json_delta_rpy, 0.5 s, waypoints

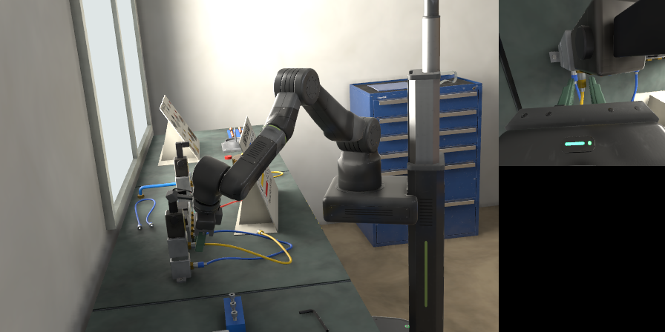R 412 594 88, 33 -23 -91, 35 -87 34, 26. Base. Camera -165 1882 678, 30 -92 -27, -95 -29 -8

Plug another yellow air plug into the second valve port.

{"arm": {"position": {"x": -25.2, "y": -30.2, "z": 30.5}, "rotation": {"roll": 2.1, "pitch": 0.0, "yaw": -9.2}, "grip": 0.27}, "base": {"forward": -0.1, "left": 0.0, "turn_left": 0.0}}
